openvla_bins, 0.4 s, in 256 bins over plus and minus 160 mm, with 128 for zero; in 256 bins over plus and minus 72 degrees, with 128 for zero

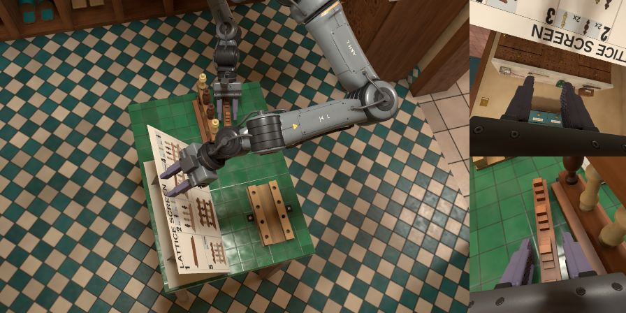R -27 -141 1493, -1 94 34, -99 3 -10, 42. L -159 68 1053, -76 49 43, 38 87 -32, 39. Base. Camera 2156, 8 -38 -92

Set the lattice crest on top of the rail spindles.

128 130 134 128 128 128 115 128 128 128 128 128 128 107 128 128 128
